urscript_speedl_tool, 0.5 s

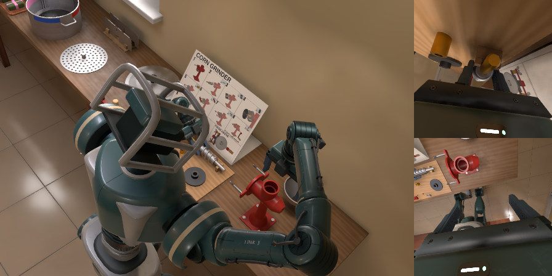R 307 946 648, 0 100 0, 66 0 -75, 110. L 112 1345 1059, 49 67 -55, 74 1 67, 40. Base. Camera 2154, 8 76 64, 100 -10 0

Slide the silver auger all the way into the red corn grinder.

speedl(in_tool([0.000, 0.000, 0.000, 0.00, 0.00, 0.00]), a=5) # right
rq_move(0) # right
speedl(in_tool([-0.111, -0.015, -0.052, 0.00, 0.00, 0.00]), a=5) # left
rq_move(252) # left
set_base([0.000, 0.000, 0.000])
